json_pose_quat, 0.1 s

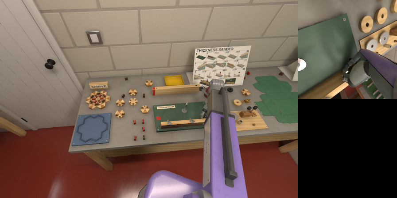R 557 13 47, -74 32 -59, 28 -64 -71, 0, tips 15 35 121, 16 64 122, 6 35 85, -9 31 77, -18 32 69. Base. Camera 26 196 829, 57 20 -80, 33 -94 0
{"arm": {"position": [0.557, 0.013, 0.047], "rotation": [0.307, -0.841, -0.291, 0.336], "gripper": 0.000, "thumb": [0.015, 0.035, 0.121], "index": [0.016, 0.064, 0.122], "middle": [0.006, 0.035, 0.085], "ring": [-0.009, 0.031, 0.077], "little": [-0.018, 0.032, 0.069]}, "base": [0.000, 0.000, 0.000]}

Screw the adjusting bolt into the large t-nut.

{"arm": {"position": [0.557, 0.013, 0.046], "rotation": [0.216, -0.879, -0.272, 0.327], "thumb": [0.015, 0.033, 0.122], "index": [0.016, 0.067, 0.123], "middle": [0.006, 0.036, 0.087], "ring": [-0.009, 0.031, 0.078], "little": [-0.018, 0.032, 0.071]}}
